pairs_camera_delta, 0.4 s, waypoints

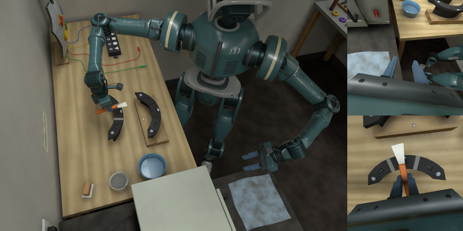R -299 -37 1239, 8 51 86, 42 76 -49, 15. L 305 199 1122, -75 34 56, 7 -81 58, 40. Base. Camera 1139, 6 -57 -82

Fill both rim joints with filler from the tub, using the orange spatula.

R: position x=+7 y=+22 z=-14 rotation rx=-2.0 ry=+8.4 rz=+15.5 grip=-15 | L: position x=+0 y=+0 z=+0 rotation rx=-0.1 ry=+0.0 rz=+0.0
